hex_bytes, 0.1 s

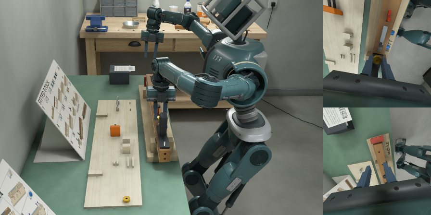R -37 651 1807, -8 99 -10, 99 8 8, 35. L 17 723 1297, 0 99 -10, 100 1 10, 24. Base. Camera 1733, 1 47 88, 100 -3 0

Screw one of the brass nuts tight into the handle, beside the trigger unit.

800800800800800800AEA7D380A8157F37F1801FFF800800800
